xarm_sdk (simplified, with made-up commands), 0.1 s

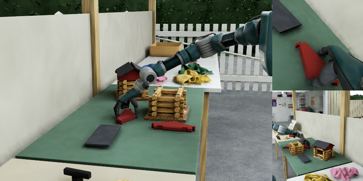R 681 -242 16, 0 0 -100, 97 25 0, 71, tips 15 3 125, 23 91 126, 6 87 125, -10 40 63, -21 39 57. Base. Camera 299 1320 524, 20 -95 -23, -98 -21 -1
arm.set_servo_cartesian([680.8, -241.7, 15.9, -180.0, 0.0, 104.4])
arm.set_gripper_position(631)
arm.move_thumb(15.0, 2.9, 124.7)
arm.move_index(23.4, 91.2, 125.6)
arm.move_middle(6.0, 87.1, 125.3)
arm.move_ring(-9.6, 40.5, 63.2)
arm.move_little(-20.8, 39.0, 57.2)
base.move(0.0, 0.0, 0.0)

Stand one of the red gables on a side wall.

arm.set_servo_cartesian([681.5, -241.3, 21.4, -180.0, 0.0, 104.4])
arm.set_gripper_position(497)
arm.move_thumb(16.0, 23.7, 123.6)
arm.move_index(23.4, 79.3, 125.4)
arm.move_middle(6.0, 75.2, 123.2)
arm.move_ring(-9.6, 40.5, 61.2)
arm.move_little(-20.1, 40.0, 54.7)
base.move(0.1, 0.1, 0.0)
